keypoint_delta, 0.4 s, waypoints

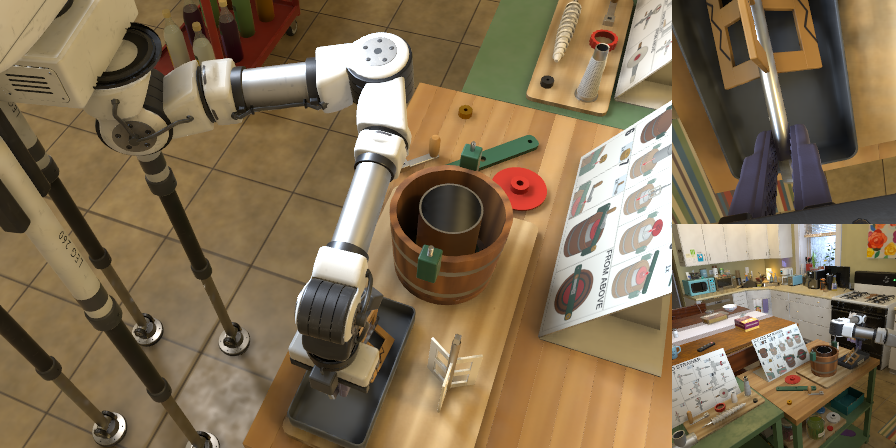R -45 884 358, 0 100 0, 91 0 -40, 11. Camera 987, -4 81 59, 100 5 0

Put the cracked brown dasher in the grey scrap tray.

R499551498503499495495499499
